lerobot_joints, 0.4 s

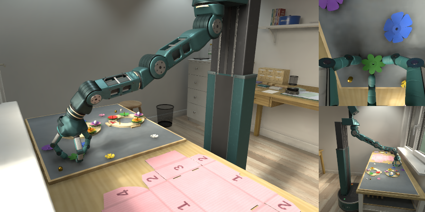R joints -2 57 25 -28 -51 -134, 702 -17 19, 1 0 -100, -85 53 -1, 55, tips 0 -36 142, 31 18 142, -31 18 142. Torso joints 639. Base. Camera 892 741 416, -57 -77 -28, -81 59 0
{"j1.pos": -2.1, "j2.pos": 57.3, "j3.pos": 25.1, "j4.pos": -27.8, "j5.pos": -50.7, "j6.pos": -134.1, "grip.pos": 37, "thumb_x.pos": 0.0, "thumb_y.pos": -35.9, "thumb_z.pos": 142.1, "index_x.pos": 31.2, "index_y.pos": 18.0, "index_z.pos": 142.0, "middle_x.pos": -31.0, "middle_y.pos": 17.9, "middle_z.pos": 141.9, "t1.pos": 639.4, "forward.pos": 0.0, "left.pos": 0.0, "turn_left.pos": 0.0}

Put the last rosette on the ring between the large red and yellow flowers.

{"j1.pos": -2.0, "j2.pos": 57.5, "j3.pos": 24.1, "j4.pos": -28.1, "j5.pos": -50.0, "j6.pos": -133.7, "grip.pos": 31, "thumb_x.pos": 0.0, "thumb_y.pos": -30.9, "thumb_z.pos": 136.1, "index_x.pos": 27.2, "index_y.pos": 16.0, "index_z.pos": 137.0, "middle_x.pos": -27.0, "middle_y.pos": 15.9, "middle_z.pos": 136.9, "t1.pos": 639.3, "forward.pos": 0.0, "left.pos": 0.0, "turn_left.pos": 0.0}
